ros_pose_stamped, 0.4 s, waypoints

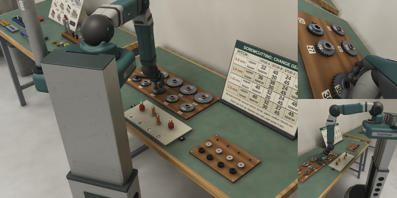R 571 2 5, 3 0 -100, 100 -3 3, 13, tips 17 26 105, 18 65 107, 6 44 73. Base. Camera -1077 -696 1173, 75 35 -56, 36 -93 -9
pose: {position: {x: 0.5711, y: 0.0022, z: 0.0050}, orientation: {x: 0.717, y: 0.697, z: 0.011, w: 0.010}}
gripper: {position: 0.0131}
thumb: {thumb_x: 0.0169, thumb_y: 0.0262, thumb_z: 0.1053}
index: {index_x: 0.0176, index_y: 0.0650, index_z: 0.1069}
middle: {middle_x: 0.0062, middle_y: 0.0436, middle_z: 0.0730}
base: {forward: 0.0000, left: 0.0000, turn_left: 0.000}

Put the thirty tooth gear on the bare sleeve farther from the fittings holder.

pose: {position: {x: 0.5709, y: 0.0022, z: 0.0095}, orientation: {x: 0.717, y: 0.697, z: 0.008, w: 0.008}}
gripper: {position: 0.0000}
thumb: {thumb_x: 0.0180, thumb_y: 0.0364, thumb_z: 0.1024}
index: {index_x: 0.0195, index_y: 0.0526, index_z: 0.1020}
middle: {middle_x: 0.0062, middle_y: 0.0436, middle_z: 0.0689}
